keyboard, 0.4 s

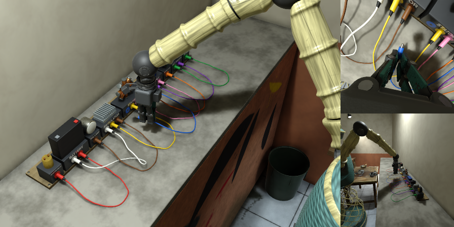R -78 958 1033, -1 100 0, 32 0 95, 10. Base. Camera 2053, 0 67 74, 100 0 0

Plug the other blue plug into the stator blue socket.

> a20 f25 w38 e12 x10
